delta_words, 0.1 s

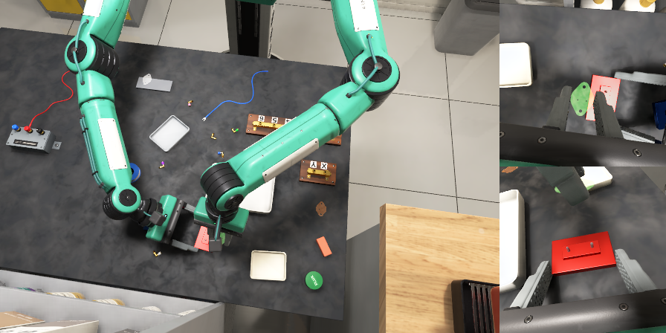R -137 864 143, 78 58 -23, -28 0 -96, 79. L -74 798 118, -11 94 -33, -96 -1 29, 28. Base. Camera 880, 0 94 35, 100 0 0

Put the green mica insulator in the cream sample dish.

R right 0 tipaway 0 close 6 L right 47 up 5 near 23 tipaway 4 tipright 1 close 1 B500500500
